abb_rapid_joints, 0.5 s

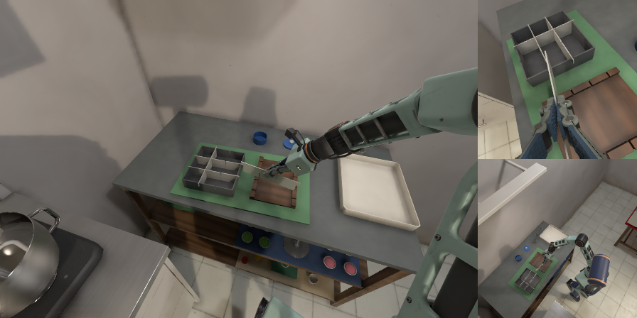R joints -6 31 19 112 46 38 68, 430 339 144, -7 60 -79, 99 12 0, 2. Torso joints 346. Base. Head 33 46. Camera -12 180 684, 58 38 -72, 55 -84 0
MoveAbsJ [-6.2,30.8,19.5,111.7,46.0,37.6,68.3], vmax, fine, tool0;
g_MoveTo 1.8;
Set_torso [346.0];
Set_base [0.0,0.0,0.0];
Set_head [33.3,45.8];

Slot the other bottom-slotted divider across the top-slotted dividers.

MoveAbsJ [-11.3,27.7,24.6,118.2,62.5,17.6,76.6], vmax, fine, tool0;
g_MoveTo 0.0;
Set_base [0.0,0.1,0.0];
Set_head [33.2,45.7];
